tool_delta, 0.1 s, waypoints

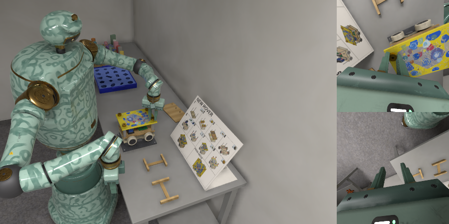R -158 786 585, 1 100 0, -14 0 99, 42. L -35 829 1063, 0 100 0, -97 0 23, 19. Base. Camera 1008, 4 59 80, 100 -6 0

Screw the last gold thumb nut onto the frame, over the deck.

R500500501500500498500 L500500500500500499511 B500500500
